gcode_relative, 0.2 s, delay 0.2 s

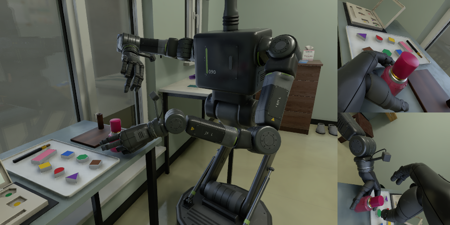R 459 -142 199, 48 11 -87, 25 93 26, 65, tips 14 6 125, 24 87 126, 6 87 125, -10 40 66, -22 39 60. L 547 -131 35, 9 -89 -45, -99 -10 0, 84, tips 15 3 125, 24 -96 126, 7 -96 126, -10 -40 66, -22 -39 60. Base. Camera 932 493 369, -69 -65 -32, -68 73 -2

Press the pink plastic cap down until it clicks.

T1 G91 G1 X0.0 Y0.0 Z0.0 A0.0 B0.0 C0.0 S65.5
T2 G91 G1 X-2.0 Y21.0 Z11.5 A0.0 B0.0 C0.0 S84.1
